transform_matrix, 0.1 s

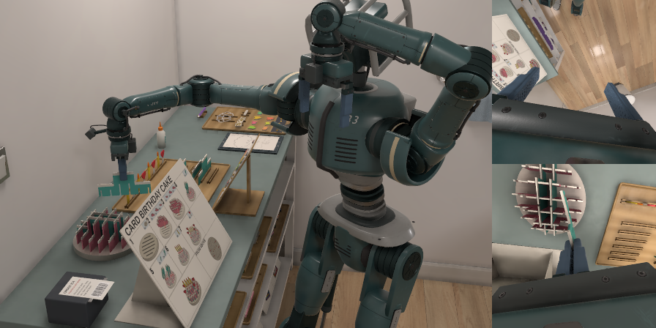R 476 -496 197, -1 0 -100, -52 -85 0, 2. L 314 161 540, 0 0 -100, 0 100 0, 110. Base. Camera 1218 1054 1001, -56 -72 -42, -79 62 -1
right matrix: 0.855 -0.519 -0.006 0.476 -0.519 -0.855 0.000 -0.496 -0.005 0.003 -1.000 0.197; gripper: 0.002
left matrix: -1.000 -0.002 0.002 0.314 -0.002 1.000 -0.001 0.161 -0.002 -0.001 -1.000 0.540; gripper: 0.110
base: 0.000 0.000 0.000

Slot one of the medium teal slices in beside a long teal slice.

right matrix: 0.769 -0.640 0.004 0.527 -0.640 -0.769 -0.001 -0.477 0.004 -0.002 -1.000 0.199; gripper: 0.000
left matrix: -1.000 -0.001 0.001 0.314 -0.001 1.000 -0.001 0.161 -0.001 -0.001 -1.000 0.540
